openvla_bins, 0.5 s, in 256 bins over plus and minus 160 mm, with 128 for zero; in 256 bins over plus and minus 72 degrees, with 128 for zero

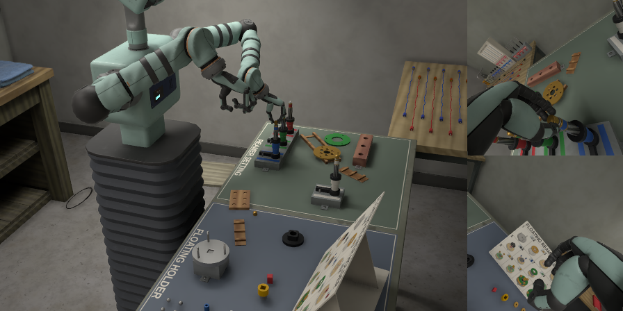R 10 -106 1338, 3 87 49, 94 14 -32, 14, tips 14 21 91, 14 58 92, 5 36 62. L 159 -132 2005, 4 88 48, -99 10 -11, 10, tips 12 -27 105, 20 -50 106, 6 -51 105. Base. Camera 1952, -3 -87 -49

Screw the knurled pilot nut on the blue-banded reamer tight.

127 127 129 128 128 128 46 128 128 128 128 128 128 128 128 128 127 127 129 131 194 166 0 129 119 125 127 133 126 127 131 127 128 128 128
